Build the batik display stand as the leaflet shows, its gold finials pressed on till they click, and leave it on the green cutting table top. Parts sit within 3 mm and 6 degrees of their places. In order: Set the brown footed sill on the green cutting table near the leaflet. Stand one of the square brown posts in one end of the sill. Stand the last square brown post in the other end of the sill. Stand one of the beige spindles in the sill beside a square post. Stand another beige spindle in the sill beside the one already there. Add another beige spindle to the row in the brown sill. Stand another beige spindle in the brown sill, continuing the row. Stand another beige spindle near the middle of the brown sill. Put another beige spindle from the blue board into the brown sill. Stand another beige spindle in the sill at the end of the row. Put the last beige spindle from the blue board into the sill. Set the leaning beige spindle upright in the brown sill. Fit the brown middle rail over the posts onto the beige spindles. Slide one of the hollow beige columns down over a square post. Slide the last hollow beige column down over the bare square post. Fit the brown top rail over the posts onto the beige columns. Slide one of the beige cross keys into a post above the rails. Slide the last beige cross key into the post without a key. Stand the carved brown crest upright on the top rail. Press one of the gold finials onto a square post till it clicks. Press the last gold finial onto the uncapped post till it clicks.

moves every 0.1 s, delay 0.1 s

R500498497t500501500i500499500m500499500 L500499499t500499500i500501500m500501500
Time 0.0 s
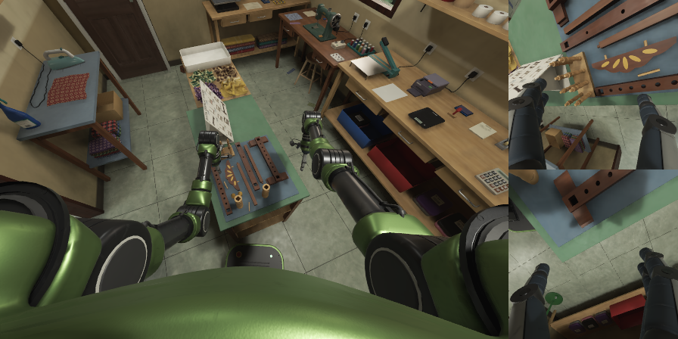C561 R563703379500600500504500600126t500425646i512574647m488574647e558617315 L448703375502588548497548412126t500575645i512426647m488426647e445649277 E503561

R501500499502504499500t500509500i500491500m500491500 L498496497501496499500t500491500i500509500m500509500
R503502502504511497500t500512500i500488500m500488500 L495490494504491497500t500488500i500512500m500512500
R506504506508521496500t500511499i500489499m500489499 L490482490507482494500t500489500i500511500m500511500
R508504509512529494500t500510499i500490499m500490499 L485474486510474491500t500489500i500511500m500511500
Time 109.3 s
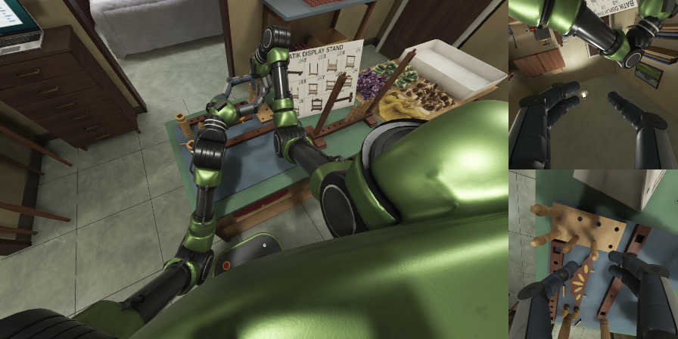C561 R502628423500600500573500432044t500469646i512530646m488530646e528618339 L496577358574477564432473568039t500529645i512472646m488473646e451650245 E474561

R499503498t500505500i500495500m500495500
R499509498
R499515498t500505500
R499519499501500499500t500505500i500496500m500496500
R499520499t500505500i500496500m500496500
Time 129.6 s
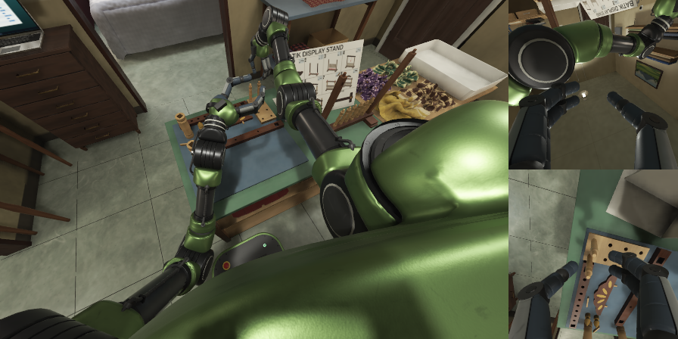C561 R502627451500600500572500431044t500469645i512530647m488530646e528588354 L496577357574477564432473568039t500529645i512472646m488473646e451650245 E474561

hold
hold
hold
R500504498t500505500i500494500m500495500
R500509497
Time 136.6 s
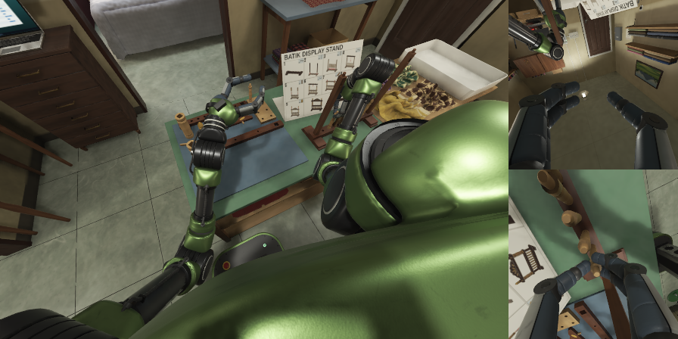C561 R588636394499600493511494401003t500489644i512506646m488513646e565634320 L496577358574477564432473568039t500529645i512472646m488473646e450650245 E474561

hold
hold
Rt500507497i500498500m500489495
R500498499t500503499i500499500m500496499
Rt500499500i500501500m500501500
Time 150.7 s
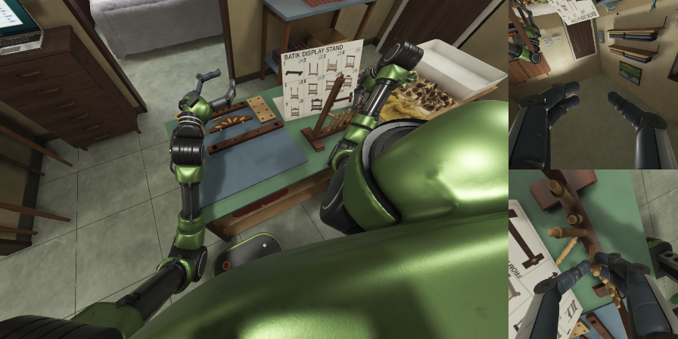C561 R610630402501600494508494401005t500489645i512510646m488512646e577623327 L474577364563477574423473558039t500529645i512472646m488473646e446650246 E474561

R498501499
R498504499
R499505499
R499505499
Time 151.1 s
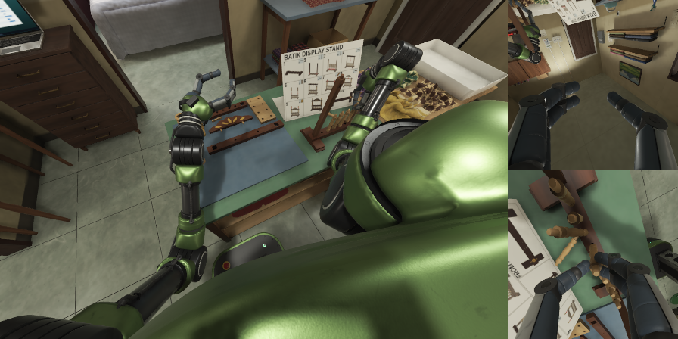C561 R610631402501600494508494401005t500489645i512510646m488512647e576623326 L474577364563477574423473558039t500529645i512472646m488473646e446650246 E474561

R500505499
R500505499
R500505498
R500505498501500501500
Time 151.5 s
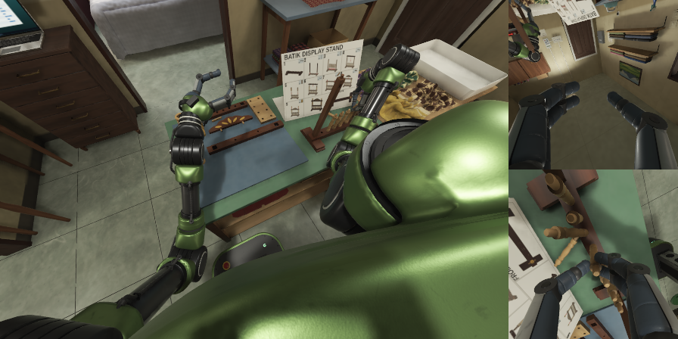C561 R610633403501600494508494401005t500489645i512510646m488512647e576624326 L474577364563477574423473558039t500529645i512472646m488473646e446650246 E474561

R499504497
R499504498
R500504498501500500500
R500503498
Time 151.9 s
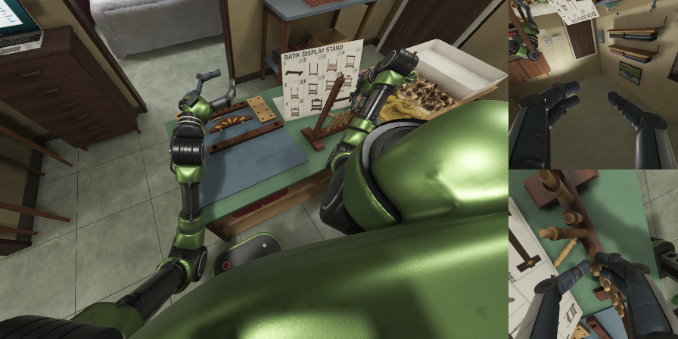C561 R610635402500600495509495401005t500489645i512510646m488512647e576625325 L474577364563477574423473558039t500529645i512472646m488473646e446650246 E474561

hold
hold
hold
hold
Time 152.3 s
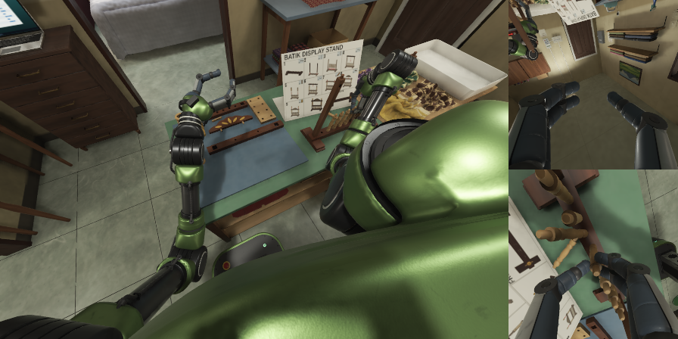C561 R610636402500600495509495400005t500489645i512510646m488512647e576626324 L474577364563477574423473558039t500529645i512472646m488473646e446650246 E474561

R500500499
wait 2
Rt500505498i500496499m500494498
R500499499t500499500i500499500m500499500
Rt500498500i500501500m500501500
R499496499t500498500i500503500m500503500
R499489499t500497500i500504500m500504500
R499479500t500492500i500509500m500508500
R500472500t500484500i500516500m500515500
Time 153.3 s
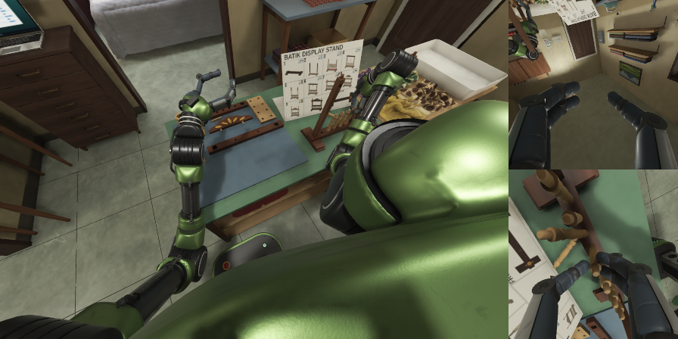C561 R610635402500600495509495400011t500485645i512513647m488515647e576626324 L474577364563477574423473558039t500529645i512472646m488473646e446650246 E474561

R500470500t500486500i500515500
R500478500
R499487499t500496500
hold
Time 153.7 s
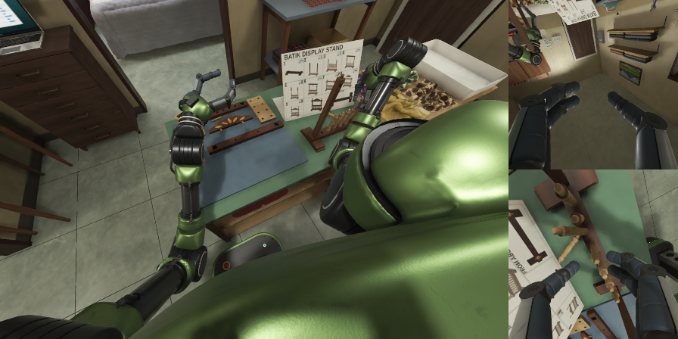C561 R610627403500600495508495400041t500470645i512528647m488529647e577622328 L474577364563477574423473558039t500529645i512472646m488473646e446650246 E474561

hold
hold
hold
hold
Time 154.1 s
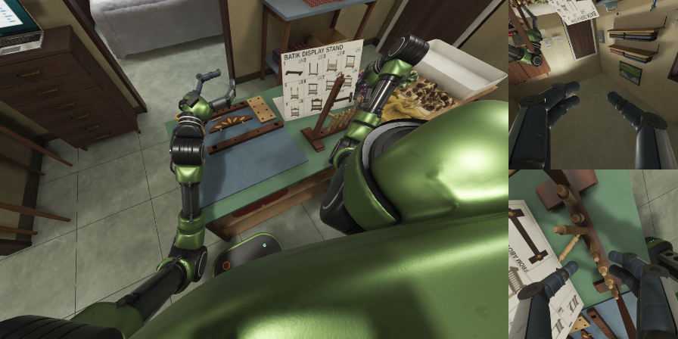C561 R610626403500600495509495400044t500469645i512530647m488530647e578621328 L474577364563477574423473558039t500529645i512472646m488473646e446650246 E474561

hold
R500498499 L499498498
R500494499e500495500 L499495498e500495500
R500489499e500490500 L499490498e500490500
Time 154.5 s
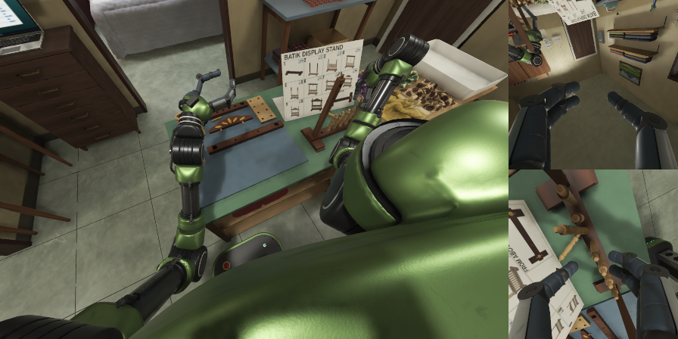C561 R610626403500600495509495400044t500469645i512530647m488530647e578621328 L474577364563477574423473558039t500529645i512472646m488473646e446650246 E474561

R500483498e500484500 L500484499e500484500
R500478498e500479500 L500479498e500478500
R499473498e500474500 L500473498e500474502
R499468499e501470502 L499468498e500471503
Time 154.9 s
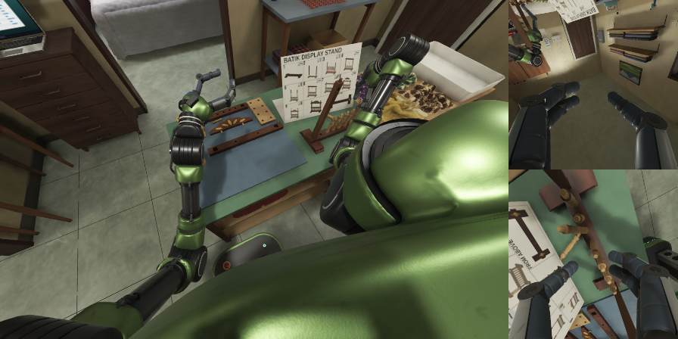C561 R610626403500600495508495400044t500469645i512530647m488530647e578621328 L474577364563477574423473558039t500529645i512472646m488473646e446650246 E474561

R499465499e501468503 L499465499e501470505
R500466499e501469502 L499467499e500470504
R500468498e501470501 L500468499e501471503
R499471498e500472500 L500471498e500472501
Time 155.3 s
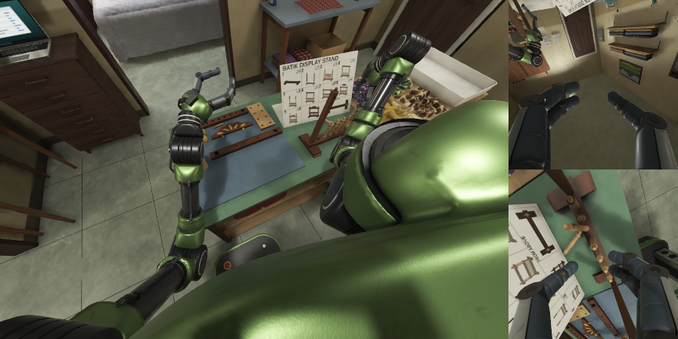C561 R610624403500600495509495400044t500469645i512530647m488530647e578621328 L474576364563477574423473558039t500529645i512472646m488473646e446650247 E474561

R499471498e500472500 L500471498e500472501
R499471498e500472500 L499471498e500472501
R499472499e500472500 L499472498e500472500
R500471499e500472500 L499471498e500472501
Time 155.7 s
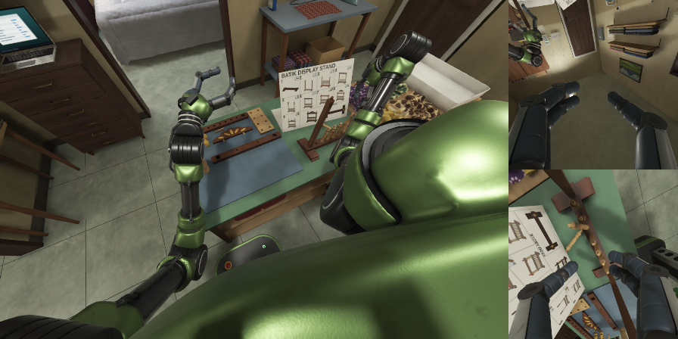C561 R610624403500600495509495400044t500469645i512530647m488530647e578621328 L474576364563477574423473558039t500529645i512472646m488473646e446650247 E474561

R500472499e500472500 L499472498e500472500
R500471498e500472500 L499471498e500472501
R499472498e500472500 L499472498e500472501
R499471498e500472501 L500471498e500472501
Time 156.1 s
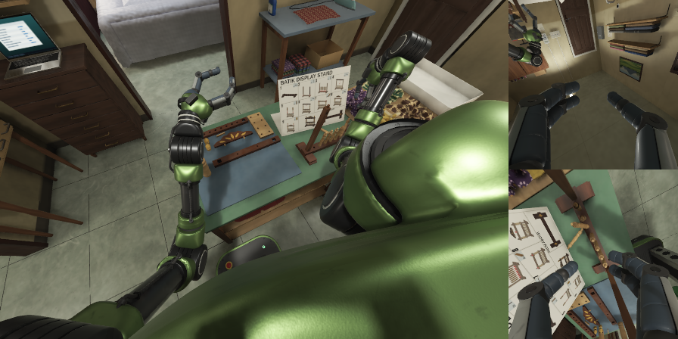C561 R610624403500600495509495400044t500469645i512530647m488530647e578621328 L474576364563477574423473558039t500529645i512472646m488473646e446650247 E474561

R499472499e500472500 L500472499e500472501
R499471499e500471501 L500472499e500472501
R500471499e500471501 L499472499e500472501
R500470498e500472501 L499471498e500472501
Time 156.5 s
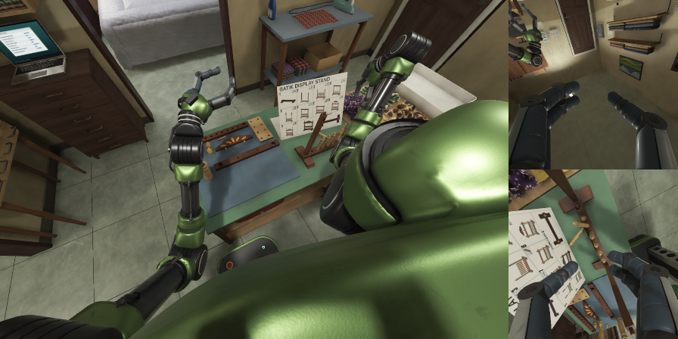C561 R610624403500600495509495400044t500469645i512530647m488530647e578621328 L474576364563477574423473558039t500529645i512472646m488473646e446650247 E474561

R500471498e500472500 L499472498e500472501
R499470498e500472500 L499471498e500472501
R499471498e500472500 L499471498e500472501
R499471498e500472500 L499472498e500472501
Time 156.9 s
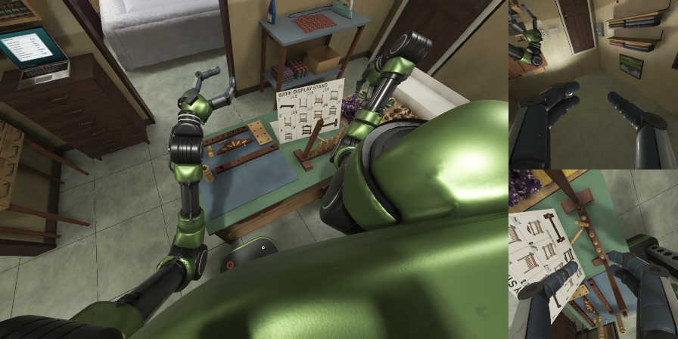C561 R610624403500600495509495400044t500469645i512530647m488530647e578621328 L474576364563477574423473558039t500529645i512472646m488473646e446650247 E474561

R499472498e500472500 L500472498e500472500
R499472498e500472500 L500472498e500472500
R500473499e500472500 L500473498e500472500
R500476499e499474499 L499476498e500473498
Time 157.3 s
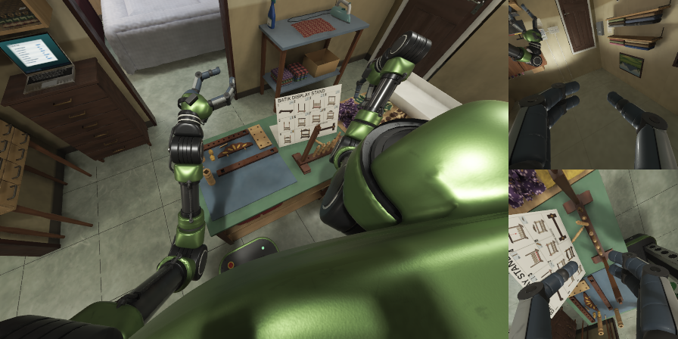C561 R610624402500600495509495400044t500469645i512530647m488530647e578621328 L474576364563477574423473558039t500529645i512472646m488473646e446650247 E474561

R500480499e499478499 L499481498e500477497
R499486498e499485499 L499487498e500484498
hold
hold
